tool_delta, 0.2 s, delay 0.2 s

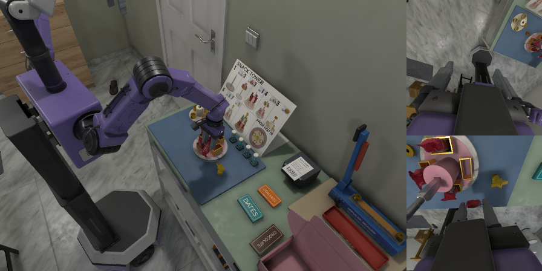R 20 899 720, -14 99 -9, 66 2 -75, 38. L -371 513 1158, 0 100 0, 67 0 -74, 94. Base. Camera 1056, 0 76 65, 100 0 0

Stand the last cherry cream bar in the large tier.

R516499496496517460462 L500500500 B500500500
